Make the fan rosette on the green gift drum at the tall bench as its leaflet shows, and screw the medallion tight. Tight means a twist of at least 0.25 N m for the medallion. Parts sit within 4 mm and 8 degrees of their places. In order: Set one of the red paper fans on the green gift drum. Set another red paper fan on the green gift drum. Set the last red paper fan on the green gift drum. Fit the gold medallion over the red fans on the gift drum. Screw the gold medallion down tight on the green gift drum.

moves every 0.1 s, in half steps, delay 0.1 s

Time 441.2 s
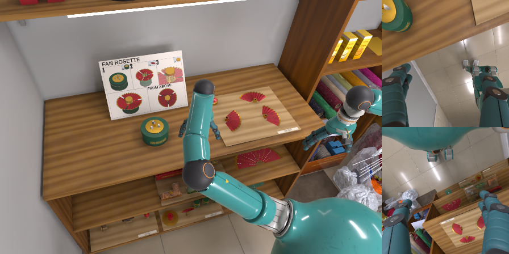C548 R628691400499600500401499512126t500425646i512574647m488574647e698657395 L517712428500600500599500487126t500575645i512426647m488426647e511670356

hold
B501501503
B505505510
B511510521
B516516532
B521521542
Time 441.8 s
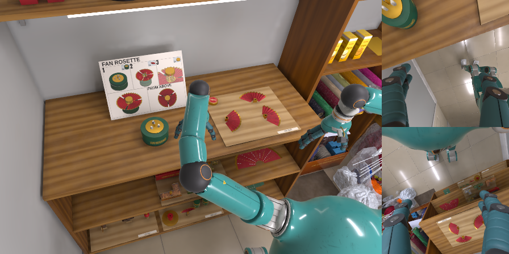C548 R623690403499600501400499508126t500425646i512574647m488574647e694657399 L511711426500600501600500491126t500575645i512426647m488426647e509670355

B525526551
B529530558
B532533565
B534536571
B535538575
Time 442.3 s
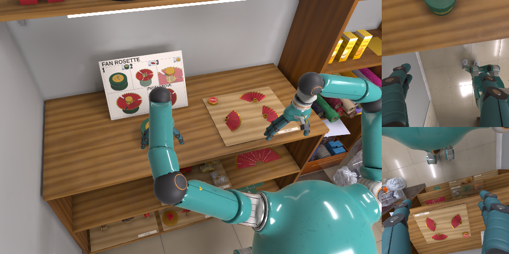C548 R592691416499600500401499487126t500425646i512574647m488574647e665657425 L477712415500600501599500512126t500575645i512426647m488426647e492670345

B536539577
B537539578
B537540577
B536539576
B535537573
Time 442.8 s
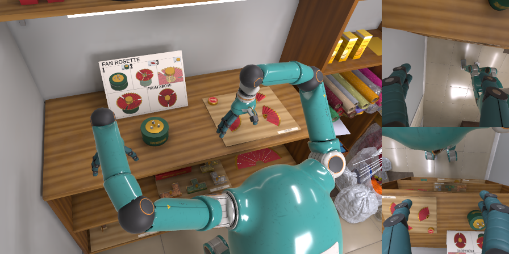C548 R547691421499600500409499459126t500425646i512574647m488574647e614657452 L437712388500600500591500540126t500575645i512426647m488426647e471670325

B532534568
B529531561
B526527553
B522522545
B518517536
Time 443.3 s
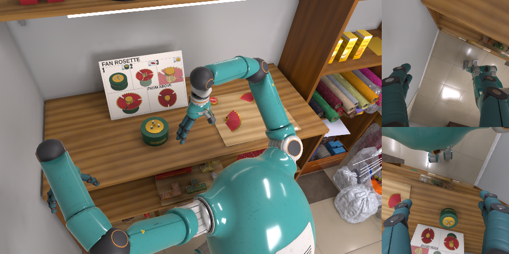C548 R510691416500600500421500439126t500425646i512574647m488574647e567657462 L411712359500600500580500560126t500575645i512426647m488426647e459670304

B513513527
B508508516
hold
hold
hold
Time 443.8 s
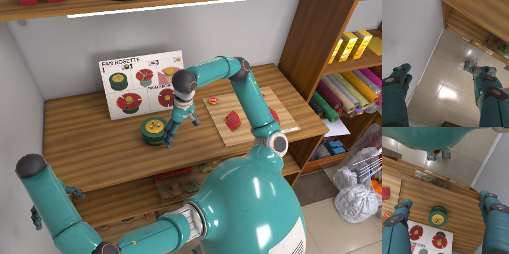C548 R500691413500600500425500434126t500425646i512574647m488574647e550657462 L405712349500600500575500566126t500575645i512426647m488426647e456670296

hold
hold
hold
hold
R510510524500516500500t500501500i500499500m500499500
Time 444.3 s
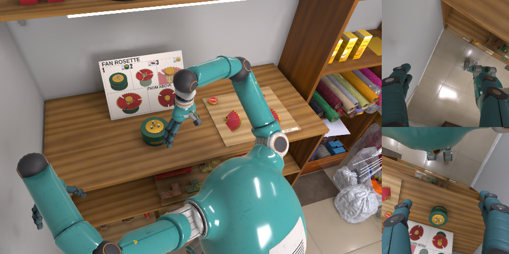C548 R500691413499600500425499434126t500425646i512574647m488574647e550657463 L405712349500600500575500566126t500575645i512426647m488426647e456670297

R521524550502534499500t500510500i500490500m500490500
R537538575501552497500t500512500i500488500m500488500
R552546591501564497500t500511499i500489499m500489499e580514564
R565548594501570497500t500508499i500490499m500490499e597516562
R573548589504568498500t500506500i500489500m500489500e603522555
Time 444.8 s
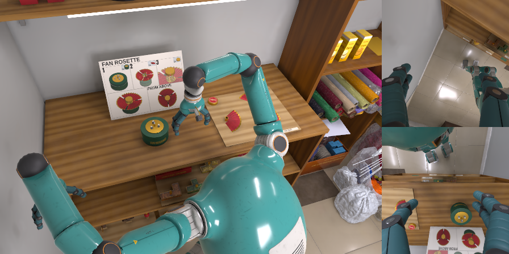C548 R510699430501600501404501471105t500438646i512560647m488560647e562660474 L405712349500600500575500566126t500575645i512426647m488426647e456670297

R581548581504564498500t500506500i500488500m500488500e605528550
R588548576503560497500t500506500i500488500m500488500e602542549
R594546572503556497500t500507500i500488500m500488500e604550542
R597546568504554498500t500508500i500488500m500488500e615550528
R598544564504552500500t500509500i500488500m500488500e622548513
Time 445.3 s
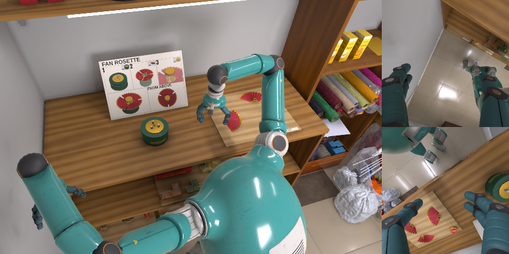C548 R534713451503600502404502527077t500448646i512542647m488542647e591669487 L405712349500600500575500566126t500575645i512426647m488426647e456670297

R598544564504550498500t500509500i500488500m500488500e622552502
R598544566502550499500t500509500i500488500m500488500
R596546566502548499500t500509500i500489500m500489500
R593548570504546498500t500512500i500495500m500495500
R592546570504546498500t500512500i500496500m500496500
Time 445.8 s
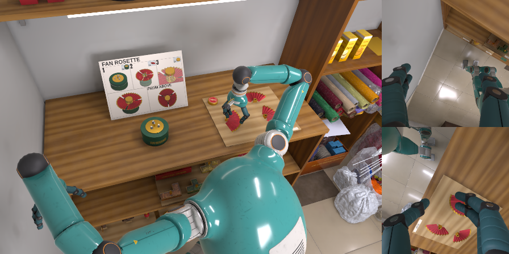C548 R561725468504600502427501568046t500462646i512525647m488525647e625685485 L406712349500600500575500566126t500575645i512426647m488426647e456670297

R590546571504544498500t500512500
R591546573504542498500t500503499i500495499m500495499e586558441
R589546576504542500500t500513496i500488497m500488497
R587548579504542500500t500504499i500498499m500498499
R587550579506540498500t500512497i500494498m500494498e551510434
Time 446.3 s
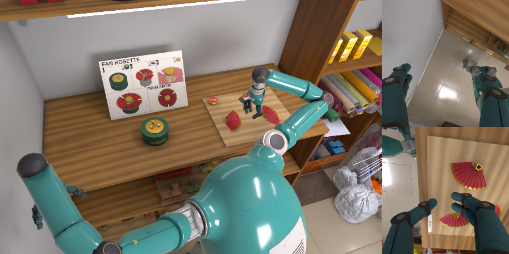C548 R586738487505600503460499592021t500478644i512517645m488517645e650701469 L406712349500600500575500566126t500575645i512426647m488426647e456670297

R587548579506540500500t500497502i500506502m500506502e539494437
R585546580506540500500
R582546579504538500500
R566540566504530500500
R548528549504522500500e505504491
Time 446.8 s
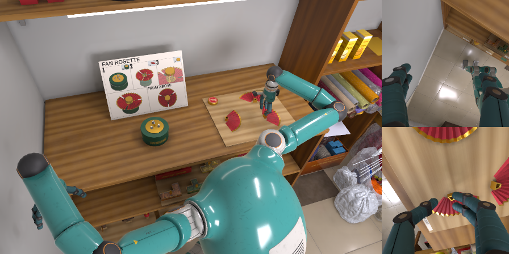C548 R610751507507600503496497600027t500477645i512522647m488522647e659702455 L406712349500600500575500566126t500575645i512426647m488426647e456670297

R524514527504512500500
R506504510
hold
hold
hold
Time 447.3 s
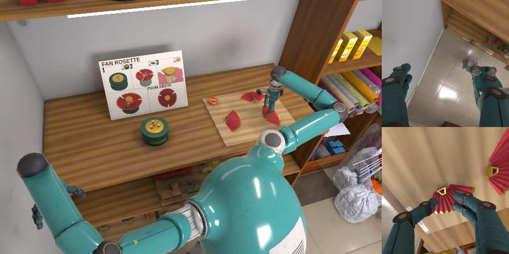C548 R614754512507600505504495600028t500477645i512522647m488522647e660702454 L405712349500600500575500566126t500575645i512426647m488426647e456670297

R501516497500498500500
R500534496
R500542496
R500542496
R501536497500498500500
